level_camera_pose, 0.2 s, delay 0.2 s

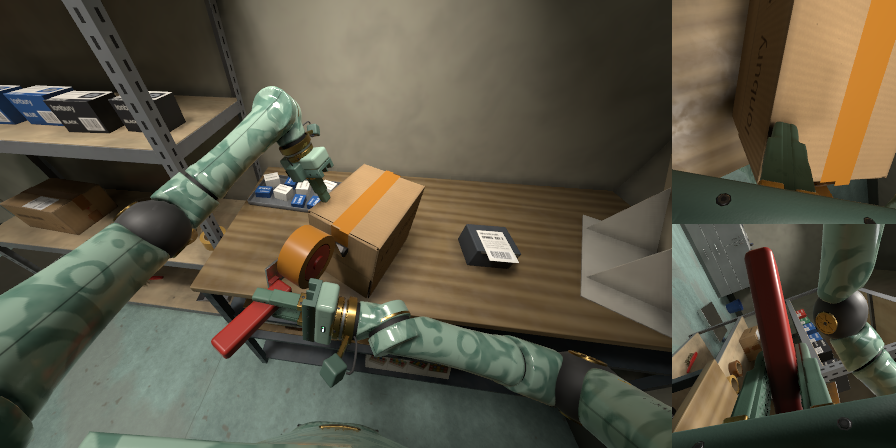R -120 350 171, -98 -6 18, 8 -99 10, 22. L -29 345 442, 40 92 -6, 75 -36 -55, 0. Base. Head 3 45. Camera 577, 0 71 71, 100 0 0
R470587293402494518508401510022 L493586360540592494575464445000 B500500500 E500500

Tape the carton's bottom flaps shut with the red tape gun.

R474575298403484521521407529000 L493588361539592494575464445000
